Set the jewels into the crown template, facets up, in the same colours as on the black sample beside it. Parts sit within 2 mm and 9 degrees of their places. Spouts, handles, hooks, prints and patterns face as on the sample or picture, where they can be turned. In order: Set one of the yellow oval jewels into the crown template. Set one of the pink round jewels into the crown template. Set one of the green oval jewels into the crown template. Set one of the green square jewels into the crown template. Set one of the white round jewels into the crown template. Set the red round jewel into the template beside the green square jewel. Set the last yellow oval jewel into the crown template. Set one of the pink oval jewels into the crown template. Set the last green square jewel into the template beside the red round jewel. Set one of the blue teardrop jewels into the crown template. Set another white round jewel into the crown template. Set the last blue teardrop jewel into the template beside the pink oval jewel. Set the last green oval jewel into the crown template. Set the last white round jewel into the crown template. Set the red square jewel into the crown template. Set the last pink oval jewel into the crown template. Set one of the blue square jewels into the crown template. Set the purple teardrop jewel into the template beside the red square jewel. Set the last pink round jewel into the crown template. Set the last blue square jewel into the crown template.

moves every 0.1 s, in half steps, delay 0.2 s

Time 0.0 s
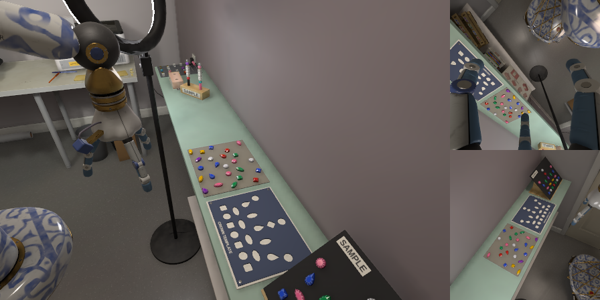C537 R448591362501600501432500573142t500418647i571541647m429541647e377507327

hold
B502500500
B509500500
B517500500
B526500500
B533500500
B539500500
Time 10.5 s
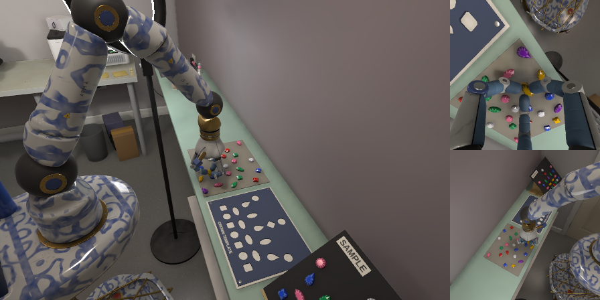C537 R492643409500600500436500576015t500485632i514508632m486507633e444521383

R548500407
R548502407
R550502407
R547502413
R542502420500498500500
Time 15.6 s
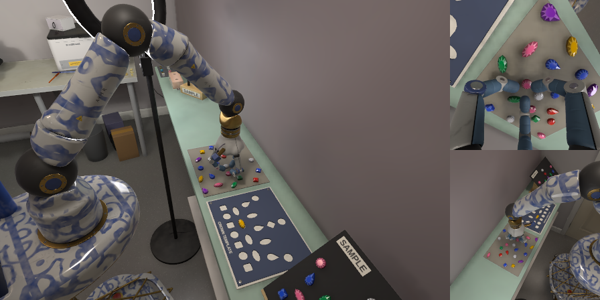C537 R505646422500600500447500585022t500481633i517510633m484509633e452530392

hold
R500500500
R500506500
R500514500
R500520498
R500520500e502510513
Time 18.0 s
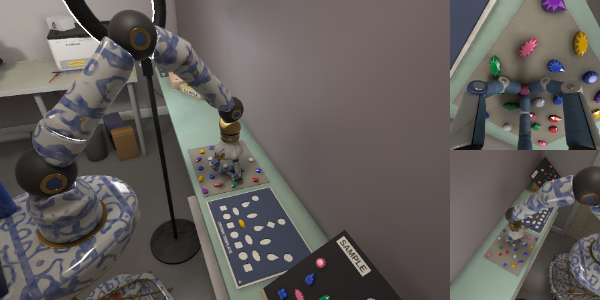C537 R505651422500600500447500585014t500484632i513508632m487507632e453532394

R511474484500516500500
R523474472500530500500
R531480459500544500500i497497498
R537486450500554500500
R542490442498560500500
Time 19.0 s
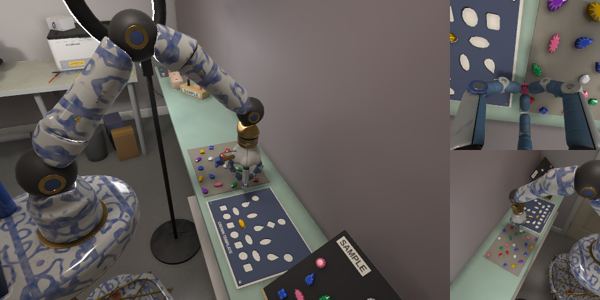C537 R520644403500600500516500599014t500484632i513508632m487507632e457532389

R522502469498530500500
R513504484500518500500
hold
hold
hold
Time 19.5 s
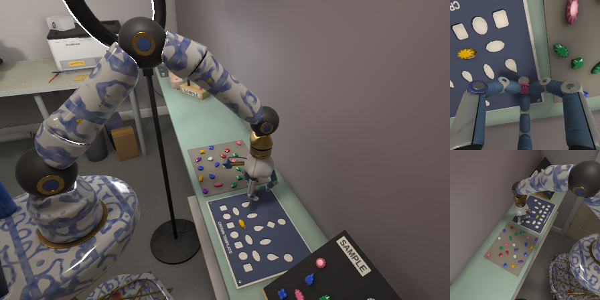C537 R526645394500600500545500589014t500484632i513508632m487507632e460535388

R500508500
R500518498i498497499
R500524498500502500500
R500522500
R500516500
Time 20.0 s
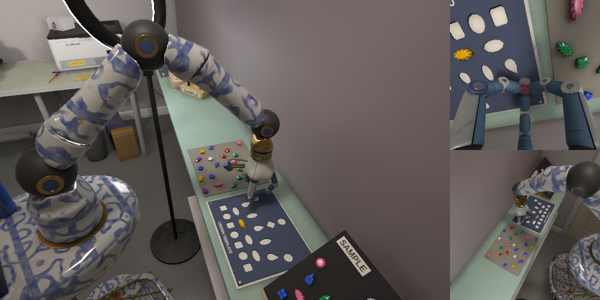C537 R526648394500600500545500589014t500484632i513507633m487507632e461536388

R498510500
R498508500
R500506502
hold
hold
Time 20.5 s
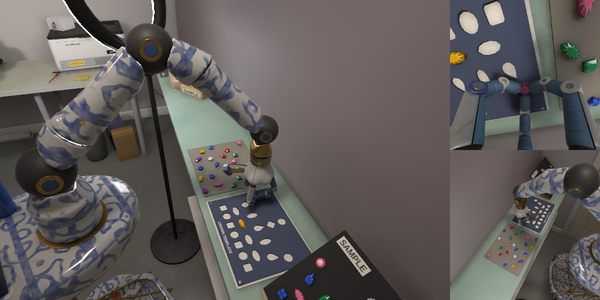C537 R526651394500600500546500589014t500484632i514507633m487507632e462537389

hold
Rt500501499i498499499m502498499
Rt500501500i499500500m501500500
Rt500499500i501501500m499501500
Rt500498500i502501500m498501500
Rt500497500i503501500m497502500
Ri503502500m497502500
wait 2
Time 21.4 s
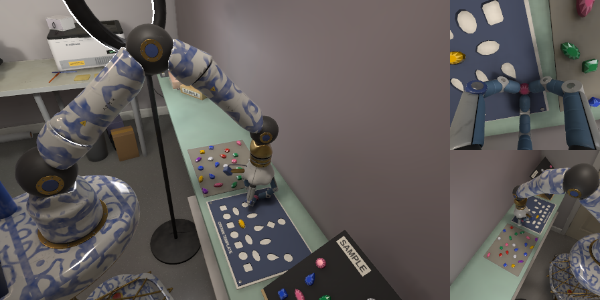C537 R526651394500600500546500589020t500481632i516508632m484509632e462537389

R500494500
R500482500
R499474506500504500500
R495476517500516500500i500501500
R490482533500530500500
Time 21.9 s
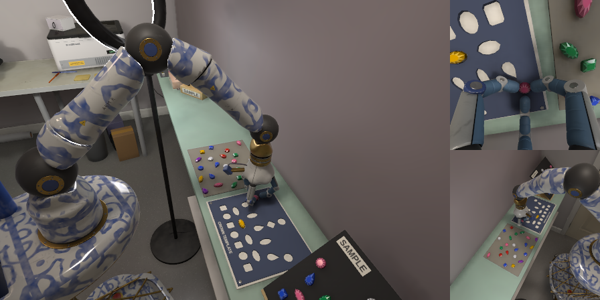C537 R526649394500600500546500589022t500481632i517509633m483509632e461536388

R486484548500542500500e475500538
R482488560500550500500
R478492567498556500500
R478496569498560500500
R478498571500560500500
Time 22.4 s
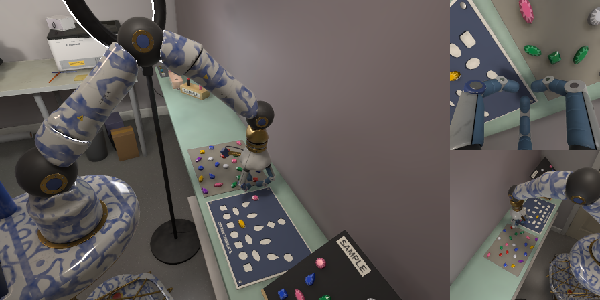C537 R521644408500600500577500564023t500481632i517510633m483509632e455536398

R478502567500558498500
R480506559500552498500
R486506548500542500500
R490508535502530500500
R495508519502518500500
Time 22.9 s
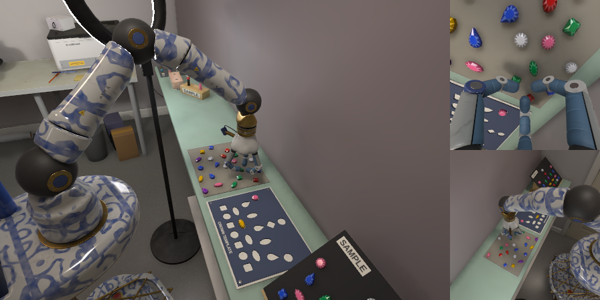C537 R516645423500600500597500523023t500481632i517510633m483509632e449540408

R497502508500508500500
R500500502
hold
hold
R500510498
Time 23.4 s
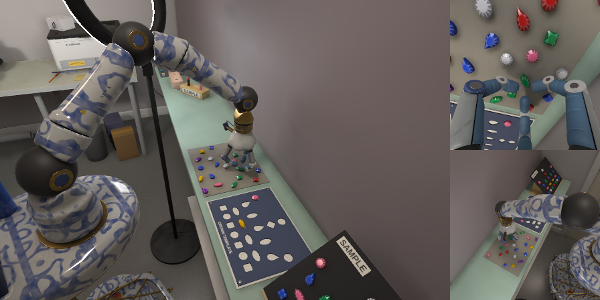C537 R515646427500600500599500512023t500481632i517510633m483509632e448541410

R498518498
R500522500
R500520500
R500516500
R500510500
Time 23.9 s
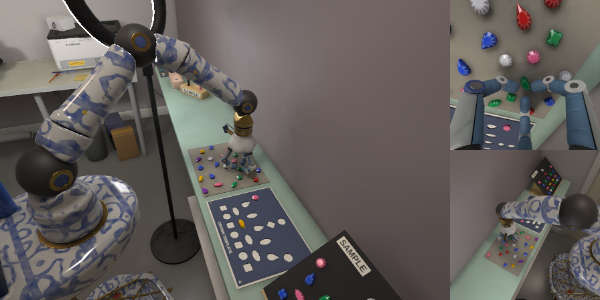C537 R515650427500600500599500512023t500481632i517510633m483509632e449543411

R500504500
hold
hold
Rt500505500i496498500m504498500
hold
Rt500504500i496498500m504498500
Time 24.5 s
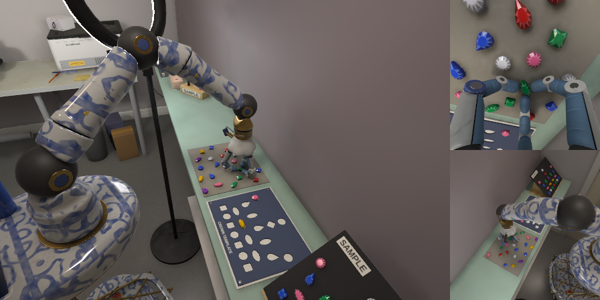C537 R515652427500600500599500512021t500482632i516509633m484509632e450543411

Rt500499500i499500500m502499500
Rt500501499i497498498m503498498
Rt500503497i495497496m505498496
Rt500503498m504498497
Ri496498498m503499498
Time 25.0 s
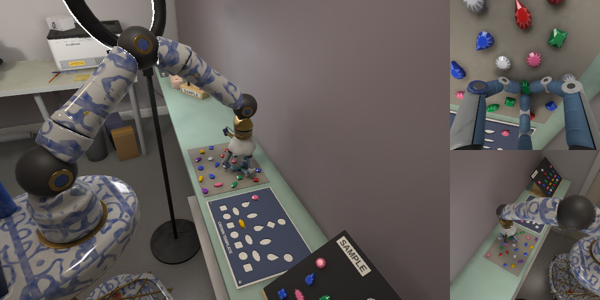C537 R515651427500600500599500512016t500484632i514508633m487507632e450543411

R500494500t500502499
R500484500
R500476490500496500500i496498497
R503474472500486500500
R507476446500474500500
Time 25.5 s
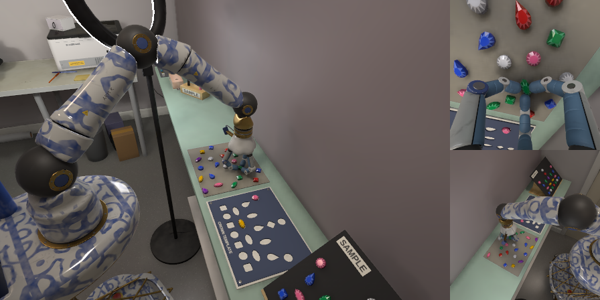C537 R515649426500600500599500513016t500484632i514508633m487508632e449542410

R511480425500464500500i497498498m502499499
R514484409500456500500i496498498e516472454
R515490399500452502500m503498498e521476449
R514494393500448502500t500503498i495497497e524480443
R515498391500448502500
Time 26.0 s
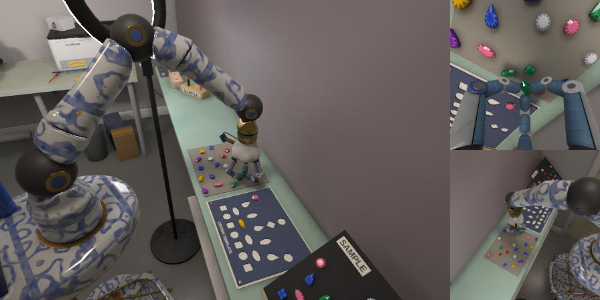C537 R518644406500600500589500545016t500484632i514508633m487507632e452534398

R514498397500450500500
R514502409500454500500
R511502427500464500500
R507504446500474500500
R503502468498484500500
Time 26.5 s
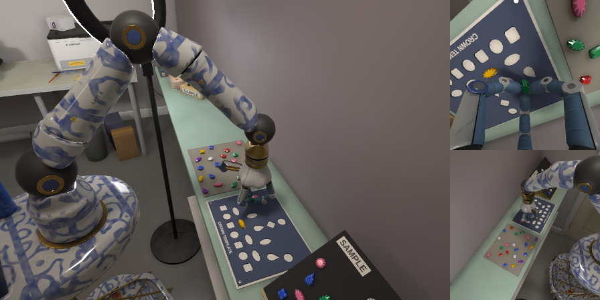C537 R522644381500600501563499578015t500484632i514508633m487507632e458531384

R502502486i496497498m503499499
Rt500502499i497498498m502500499
hold
hold
R500508500500498500500
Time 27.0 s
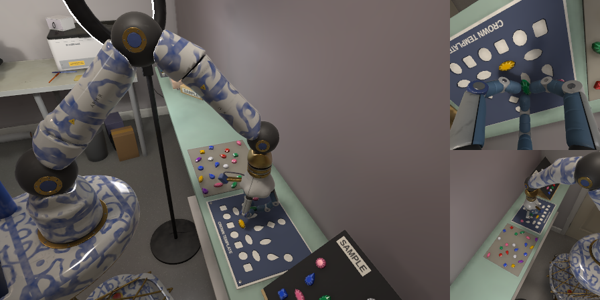C537 R523645377500600500557500582015t500484632i514508633m487507632e459531381

R500518500500496500500
R500524500
R500522500500498500500
R500516498
R500512498
R500508500
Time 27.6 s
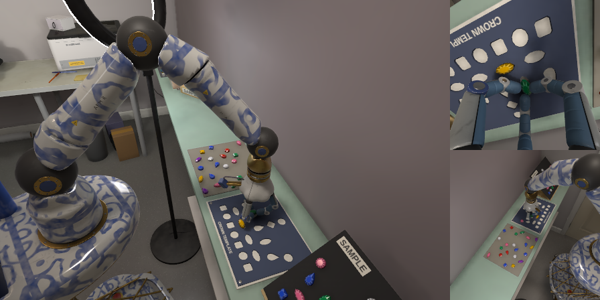C537 R523649377500600500555500584015t500484632i514508633m487507632e462533382

R500504500
R500502500
hold
hold
Rt500501499i498499499m501500499
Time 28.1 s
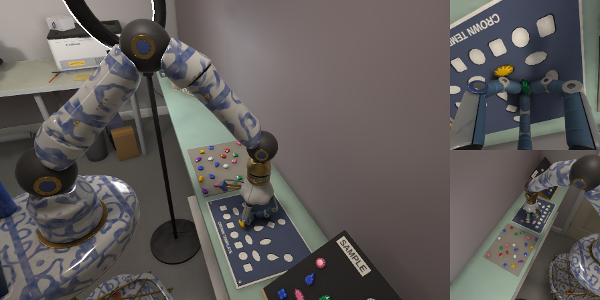C537 R523651377500600500555500584015t500484632i514508632m487507632e462534382

Rt500500499i499500500m500500501
Rt500499500i501501500m499501500
Rt500498500i502501500m498501500
Rt500497500i503502500m497502500
hold
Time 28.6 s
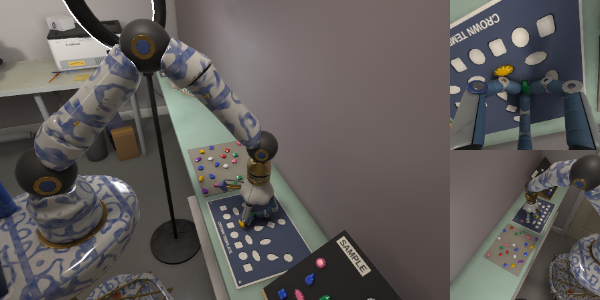C537 R523651377500600500555500584016t500484632i515509632m487508632e462534382

hold
Ri502501500
R500494500
R500482500
R498476510i499499500
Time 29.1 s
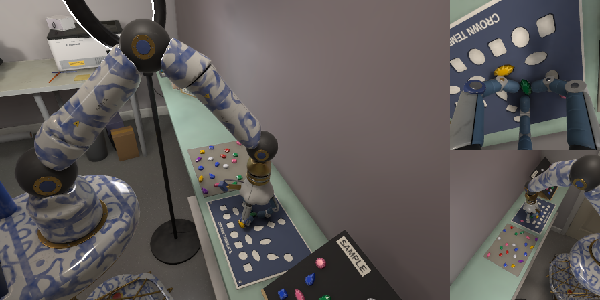C537 R523651377500600500555500584023t500481632i518510632m484509632e462534382

R495478528500504500500
R492484549500508500500
R490486571500510500500
R487490589500512500500
R485492599500514500500m499501500
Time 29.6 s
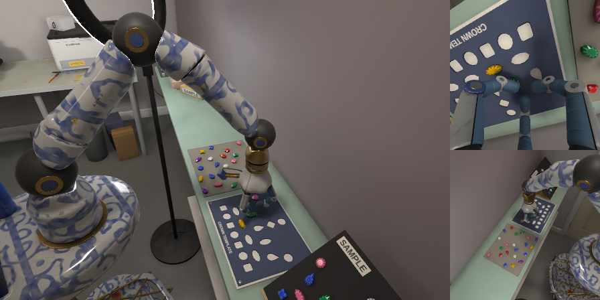C537 R521645389500600500560500580022t500481632i517510632m484509632e458532386

R484494605500516500500
R484496605500516500500e478516555
R484498605502516500500e479520553
R484500605502514500500
R486502605500514500500
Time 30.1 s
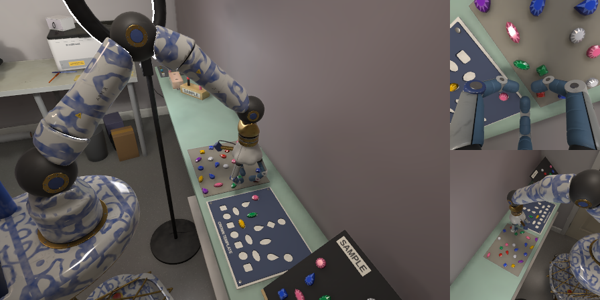C537 R517644414500600500570500572023t500481632i517510632m483510632e452535400

R486504605500516500500
R485504601500514500500
R486504591502512498500
R490506571502510498500
R492508549502508500500
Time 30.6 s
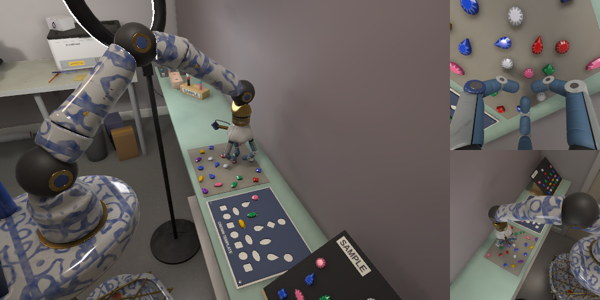C537 R512645443500600500579500561023t500481632i517510632m483510632e448543411

R495506530
hold
hold
hold
hold
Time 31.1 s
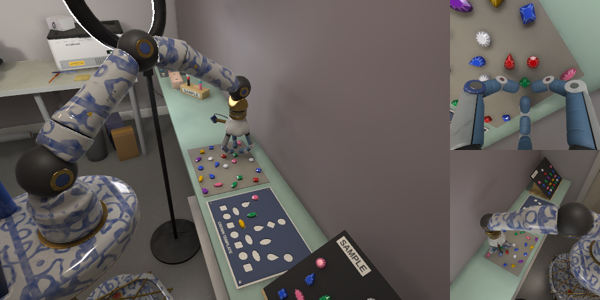C537 R512646448500600500581500559023t500481632i517510632m483510632e448546414

R500508500
R500518500
R500522500
R502520500
R500516498
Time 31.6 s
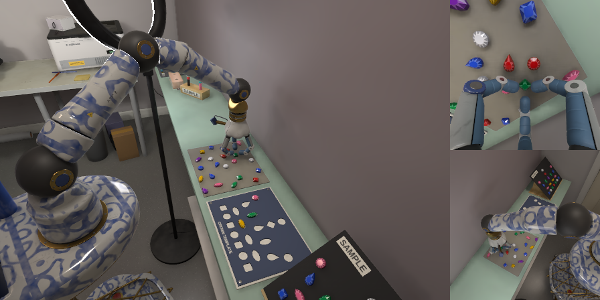C537 R512649448500600500581500559023t500481632i517510632m483510632e449547415

R500510498
R500504500
hold
hold
hold
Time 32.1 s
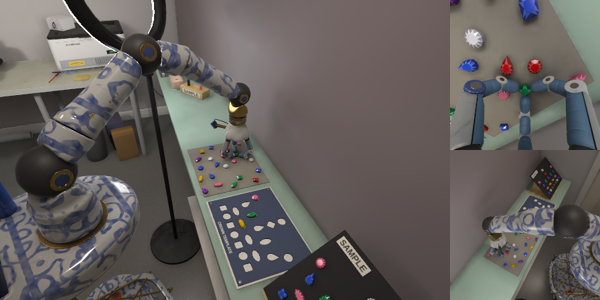C537 R512652448500600500581500559023t500481632i517510632m483510632e449548415

Rt500504500i496498500m504497500
hold
Rt500504500i496498500m504497500
Rt500499500i500500501m501500500
Rt500501499i498499498m503498498
Rt500502498i496498496m505497496
Ri496498497
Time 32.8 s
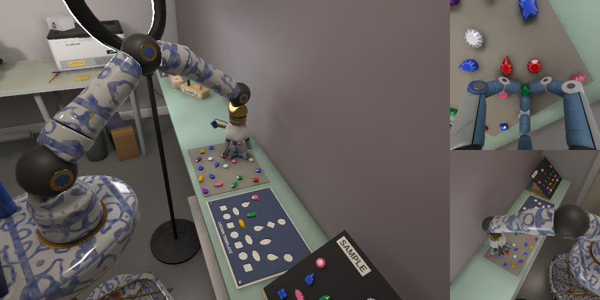C537 R512652448500600500581500559017t500484632i514508633m486508633e449548415

Rt500503499i496498498m504498498
R500496500
R500486500
R500476490500502500500
R499474471
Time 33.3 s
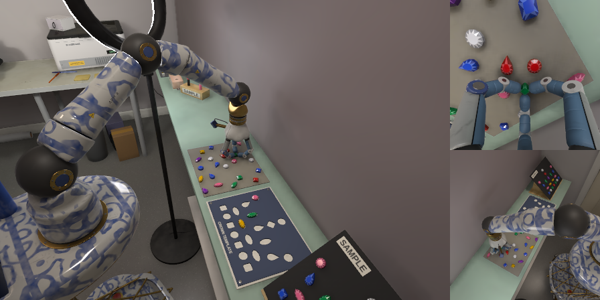C537 R512650448500600500581500559016t500484632i514508632m486508632e449548415

R499478447
R500482427
R499486411
R499490400498502500500e496462465
R498492394e498466463
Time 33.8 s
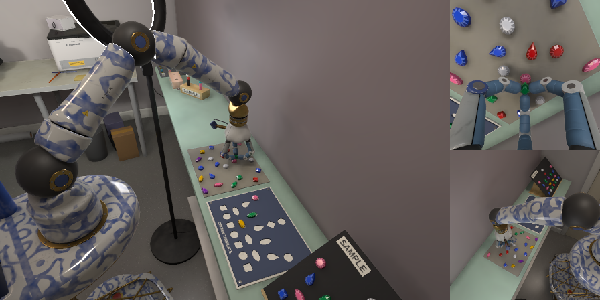C537 R512645430500600501581500558016t500484632i514508632m486508632e448538408

R498494392500502502500e503468458
R499496390
R500498392
R498498394498502500500
R498498394
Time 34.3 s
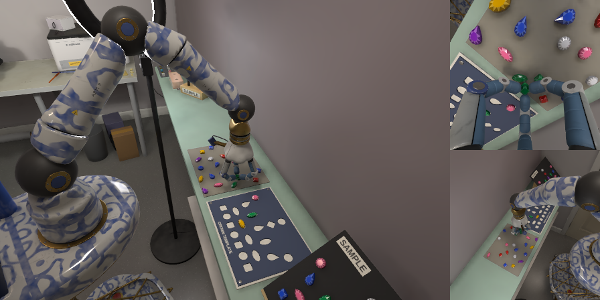C537 R511644404500600501582500557016t500484632i514508632m486508632e449530396

R498500394
R500500394500502502500
R500500394
R500500394500502500500t500503497
R499502398
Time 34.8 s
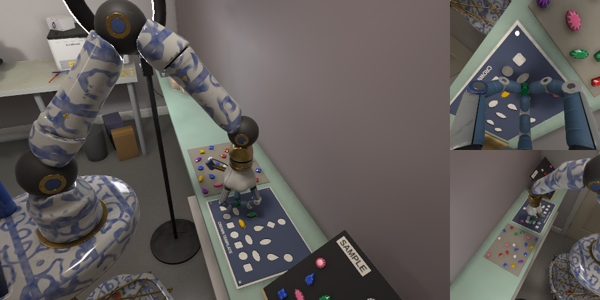C537 R511644376500600501583500556016t500484632i514508632m486508632e452526383

R499502409498502500500
R498502427
R499502449
R499502469
hold
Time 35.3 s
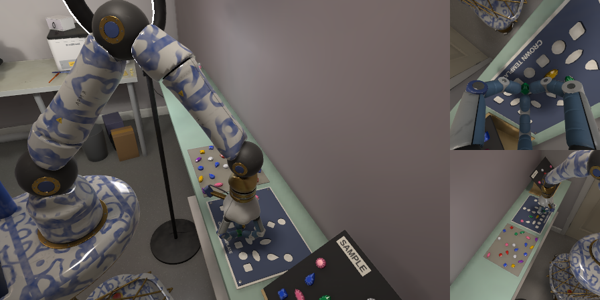C537 R511645354500600500583500555016t500484631i514508632m486508632e456525373

hold
R500500500
hold
R500506500
R500516500
R498522500
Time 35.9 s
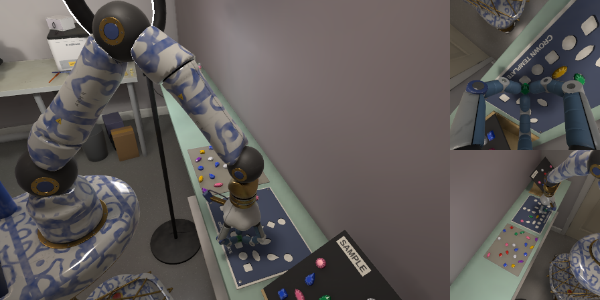C537 R511645353500600500583500555016t500484631i514508632m486508632e456526373

R498522500500498500500
R500518500
R500514500
R500510500t500503499i497497498
R500506500e505506505
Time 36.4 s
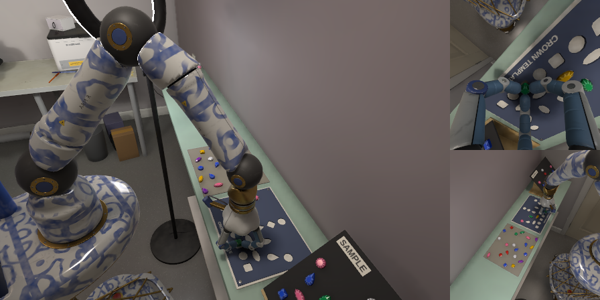C537 R511650353500600500583500556016t500484631i514508632m486508632e459528373

Re503504507
R500502500
hold
hold
Rt500502499i498499499m502499499
